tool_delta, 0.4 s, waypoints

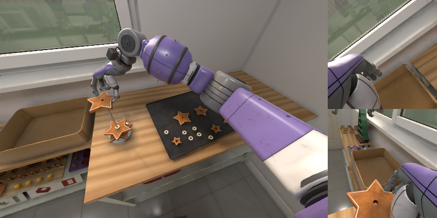R -221 273 312, -17 91 -39, -92 0 40, 40, tips 15 11 117, 15 86 120, 7 45 63, -10 43 56. L -491 163 240, 1 100 0, 29 0 -96, 96, tips 15 12 123, 21 -106 124, 4 -106 125, -13 -107 122. Base. Camera 508, 0 73 68, 100 0 0

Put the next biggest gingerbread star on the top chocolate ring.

R455500595500500500484t500509499i501487499m500500500r500500500 L500500500 B500500500
